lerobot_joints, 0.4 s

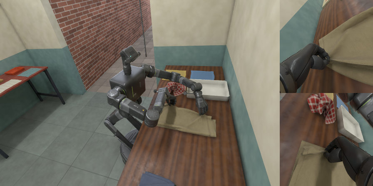R joints 79 3 -91 108 57 -65 23, 310 164 45, 8 -10 -99, 14 99 -9, 0, tips 15 46 122, 16 58 125, 3 54 124, -12 51 122, -28 53 109. L joints 59 41 -53 87 74 -57 -24, 583 165 47, 15 -4 -99, -56 82 -12, 0, tips 16 -46 122, 22 -57 125, 4 -53 124, -12 -51 121, -27 -52 109. Torso joints 252. Base. Camera 761 -824 986, -50 64 -58, 83 54 -13
{"right_j1.pos": 79.1, "right_j2.pos": 3.3, "right_j3.pos": -91.4, "right_j4.pos": 107.5, "right_j5.pos": 57.5, "right_j6.pos": -64.6, "right_j7.pos": 23.5, "right_grip.pos": 0, "right_thumb_x.pos": 14.5, "right_thumb_y.pos": 45.8, "right_thumb_z.pos": 121.7, "right_index_x.pos": 16.3, "right_index_y.pos": 58.2, "right_index_z.pos": 125.1, "right_middle_x.pos": 3.0, "right_middle_y.pos": 53.9, "right_middle_z.pos": 124.0, "right_ring_x.pos": -12.2, "right_ring_y.pos": 51.4, "right_ring_z.pos": 122.0, "right_little_x.pos": -27.7, "right_little_y.pos": 52.9, "right_little_z.pos": 109.4, "left_j1.pos": 58.6, "left_j2.pos": 40.6, "left_j3.pos": -52.6, "left_j4.pos": 87.1, "left_j5.pos": 73.5, "left_j6.pos": -56.7, "left_j7.pos": -24.1, "left_grip.pos": 0, "left_thumb_x.pos": 16.2, "left_thumb_y.pos": -46.4, "left_thumb_z.pos": 121.5, "left_index_x.pos": 21.6, "left_index_y.pos": -56.9, "left_index_z.pos": 125.2, "left_middle_x.pos": 3.6, "left_middle_y.pos": -53.5, "left_middle_z.pos": 124.2, "left_ring_x.pos": -12.3, "left_ring_y.pos": -50.5, "left_ring_z.pos": 121.2, "left_little_x.pos": -27.5, "left_little_y.pos": -52.4, "left_little_z.pos": 109.4, "t1.pos": 252.2, "forward.pos": 0.0, "left.pos": 0.0, "turn_left.pos": 0.0}

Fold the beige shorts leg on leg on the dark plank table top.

{"right_j1.pos": 81.4, "right_j2.pos": -4.5, "right_j3.pos": -93.2, "right_j4.pos": 101.0, "right_j5.pos": 60.2, "right_j6.pos": -70.7, "right_j7.pos": 23.2, "right_grip.pos": 0, "right_thumb_x.pos": 19.3, "right_thumb_y.pos": 72.1, "right_thumb_z.pos": 106.9, "right_index_x.pos": 19.5, "right_index_y.pos": 38.9, "right_index_z.pos": 117.2, "right_middle_x.pos": 4.1, "right_middle_y.pos": 47.0, "right_middle_z.pos": 121.1, "right_ring_x.pos": -12.1, "right_ring_y.pos": 52.0, "right_ring_z.pos": 122.0, "right_little_x.pos": -27.6, "right_little_y.pos": 52.8, "right_little_z.pos": 109.4, "left_j1.pos": 53.4, "left_j2.pos": 43.2, "left_j3.pos": -48.5, "left_j4.pos": 86.1, "left_j5.pos": 81.5, "left_j6.pos": -51.0, "left_j7.pos": -31.8, "left_grip.pos": 0, "left_thumb_x.pos": 19.2, "left_thumb_y.pos": -70.6, "left_thumb_z.pos": 108.1, "left_index_x.pos": 19.8, "left_index_y.pos": -38.7, "left_index_z.pos": 117.1, "left_middle_x.pos": 4.4, "left_middle_y.pos": -47.1, "left_middle_z.pos": 120.7, "left_ring_x.pos": -12.3, "left_ring_y.pos": -51.2, "left_ring_z.pos": 121.2, "left_little_x.pos": -27.4, "left_little_y.pos": -52.3, "left_little_z.pos": 109.4, "t1.pos": 252.2, "forward.pos": 0.0, "left.pos": -0.2, "turn_left.pos": 0.0}
